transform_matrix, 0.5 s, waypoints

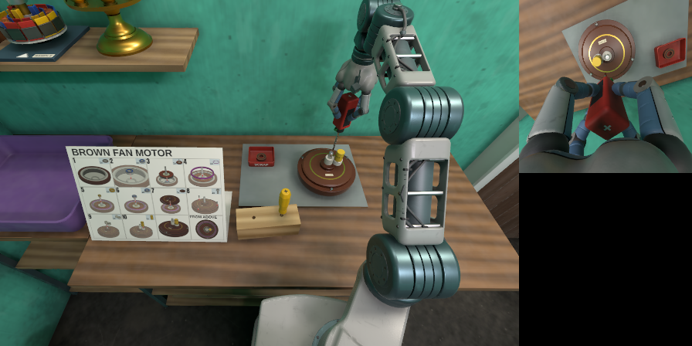R 673 17 1087, 0 0 -100, 83 56 0, 34, tips 0 -25 156, 28 0 157, 0 28 156, -26 0 157. Base. Head 9 51. Camera 16 175 1556, 62 10 -78, 16 -99 0
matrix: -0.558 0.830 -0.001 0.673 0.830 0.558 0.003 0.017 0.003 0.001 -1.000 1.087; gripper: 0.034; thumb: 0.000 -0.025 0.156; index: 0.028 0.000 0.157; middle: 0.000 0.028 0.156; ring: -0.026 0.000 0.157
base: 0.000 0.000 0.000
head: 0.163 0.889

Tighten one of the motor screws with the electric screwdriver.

matrix: -0.558 0.830 0.002 0.678 0.830 0.558 0.001 -0.040 -0.001 0.002 -1.000 1.081; gripper: 0.020; thumb: 0.000 0.014 0.128; index: -0.026 0.000 0.109; middle: 0.000 -0.027 0.107; ring: 0.027 0.000 0.108
head: 0.161 0.888
